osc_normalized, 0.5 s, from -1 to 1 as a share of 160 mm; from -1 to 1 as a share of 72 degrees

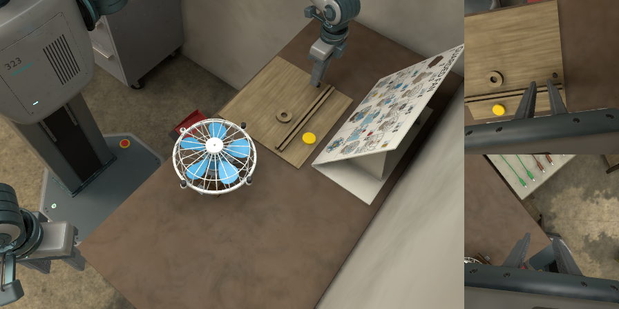R 510 -269 239, 0 0 -100, -72 -70 0, 51. L 580 559 82, 0 0 -100, 0 100 0, 24. Base. Camera 841 -210 952, -29 40 -87, 78 63 3

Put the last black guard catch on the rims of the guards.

[0.001, 0.001, 0.000, 0.000, 0.000, 0.000, 0.20, -0.018, 0.110, -0.033, 0.000, 0.000, 0.000, 0.62, 0.000, 0.000, 0.000]
